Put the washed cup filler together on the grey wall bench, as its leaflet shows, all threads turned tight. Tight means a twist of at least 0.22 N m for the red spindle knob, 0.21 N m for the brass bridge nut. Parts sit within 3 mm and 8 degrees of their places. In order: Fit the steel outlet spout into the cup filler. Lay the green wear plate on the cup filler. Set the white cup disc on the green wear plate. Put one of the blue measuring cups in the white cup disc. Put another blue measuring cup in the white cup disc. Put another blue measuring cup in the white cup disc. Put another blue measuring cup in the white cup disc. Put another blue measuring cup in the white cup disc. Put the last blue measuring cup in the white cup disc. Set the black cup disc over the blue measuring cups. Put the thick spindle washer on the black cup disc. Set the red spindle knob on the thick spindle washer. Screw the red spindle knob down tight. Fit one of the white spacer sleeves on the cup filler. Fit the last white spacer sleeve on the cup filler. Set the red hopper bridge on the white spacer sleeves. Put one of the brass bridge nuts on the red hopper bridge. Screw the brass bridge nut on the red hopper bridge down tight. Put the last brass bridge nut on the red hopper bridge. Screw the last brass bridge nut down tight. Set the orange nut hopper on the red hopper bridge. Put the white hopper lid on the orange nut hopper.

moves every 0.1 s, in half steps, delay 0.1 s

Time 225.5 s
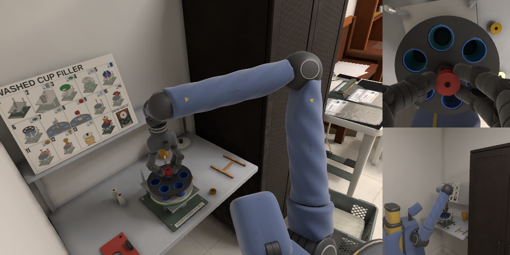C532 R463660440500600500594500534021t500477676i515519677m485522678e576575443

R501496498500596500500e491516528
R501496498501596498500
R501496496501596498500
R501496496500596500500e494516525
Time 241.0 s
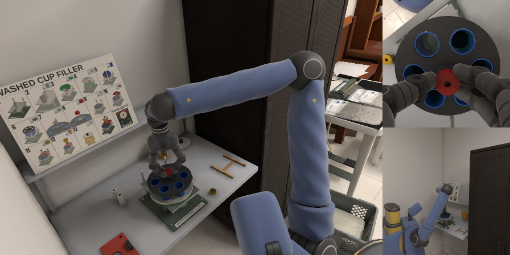C532 R464661440500600500400500491020t500477676i515518677m485522678e578574440

Rt500508497i500495498m500494498
Rt500501500i500500501m500500501
R500496497t500499500i500502500m500502500
R500492497t500498500i500503500m500503500
R497480498503502500500t500497499i500504499m500504499
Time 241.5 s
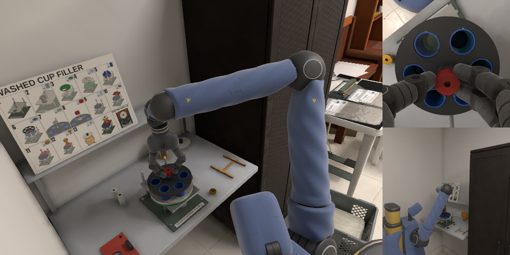C532 R464660440500600500400500491025t500475677i515520678m485524678e578574440

R492464497t500494500i500509500m500506500
R470462493504500501500t500494500i500509500m500504500
R443472493506498502500t500497500i500506500m500502500e447484463
R417490491507498500500i500502500e424490468
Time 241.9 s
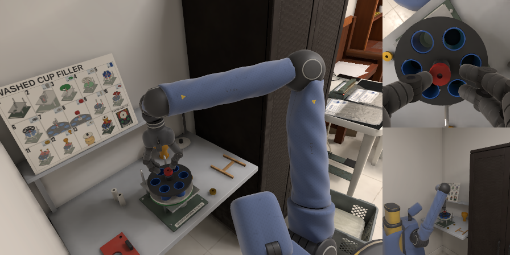C532 R457653439499600503400499491038t500469677i515529678m485529678e572570432

R401508489507496500500e407500481
R392522492506494502500e402510492
R390530498506494505500e402516495
R392538502506492505500e404520499
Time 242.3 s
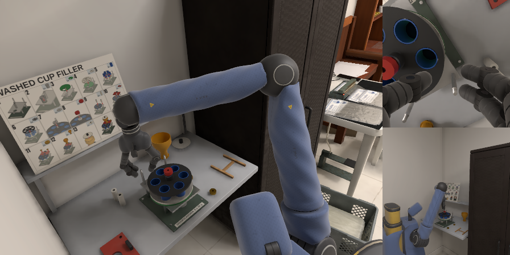C532 R434658439499600507401500487037t500469676i515529678m485529678e550571428

R396544505506488505500
R401550516508484503500
R409552522508482503500
R422550522508480503500
